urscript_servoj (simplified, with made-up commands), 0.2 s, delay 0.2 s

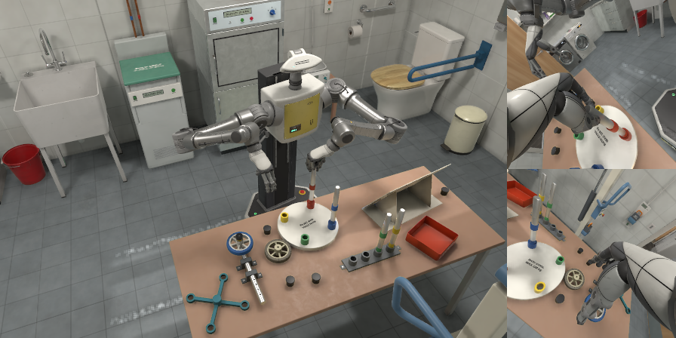R joints -13 88 40 129 -95 81 -145, 403 -391 1049, 0 0 -100, 100 0 0, 104, tips 9 -10 133, 25 112 135, 7 113 135, -11 113 131. L joints 75 28 -53 124 91 -70 -3, 413 -130 1000, -2 -5 -100, 33 94 -5, 6, tips 16 -36 134, 17 -68 135, 7 -49 68, -11 -47 60. Torso joints 651. Base. Camera 1473 -1021 2207, -66 35 -66, 50 87 -3
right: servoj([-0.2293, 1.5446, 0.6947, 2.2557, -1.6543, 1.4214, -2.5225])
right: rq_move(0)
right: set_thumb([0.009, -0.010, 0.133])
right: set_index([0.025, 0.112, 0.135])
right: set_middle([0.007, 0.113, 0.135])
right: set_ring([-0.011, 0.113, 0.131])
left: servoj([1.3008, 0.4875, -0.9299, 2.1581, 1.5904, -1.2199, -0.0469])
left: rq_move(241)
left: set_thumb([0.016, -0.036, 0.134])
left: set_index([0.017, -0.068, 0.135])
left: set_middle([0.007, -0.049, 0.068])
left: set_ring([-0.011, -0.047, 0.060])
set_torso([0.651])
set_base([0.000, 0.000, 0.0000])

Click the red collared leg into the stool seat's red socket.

right: servoj([-0.2283, 1.5462, 0.6942, 2.2525, -1.6524, 1.4213, -2.5242])
left: servoj([1.3002, 0.4863, -0.9328, 2.1551, 1.5913, -1.2216, -0.0480])
left: rq_move(255)
left: set_thumb([0.017, -0.041, 0.132])
left: set_index([0.018, -0.063, 0.133])
left: set_middle([0.007, -0.048, 0.068])
set_torso([0.650])
